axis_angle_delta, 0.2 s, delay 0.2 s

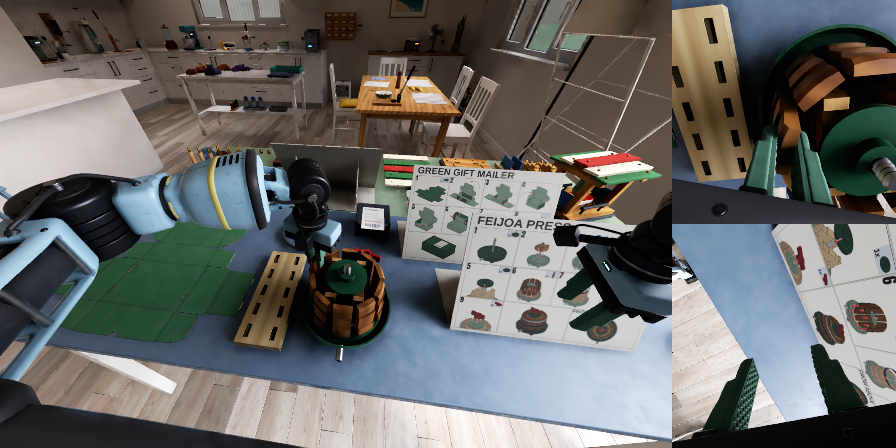R 419 -375 220, 0 -1 -100, 98 -22 0, 48. L 510 98 167, -1 -1 -100, -33 -94 1, 13. Base. Camera 184 10 586, 73 9 -67, 12 -99 0

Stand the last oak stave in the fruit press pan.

right position: 0.0 0.0 0.0
left position: 0.0 -0.1 -0.9; gripper: 0.0
base: 0.0 0.0 0.0
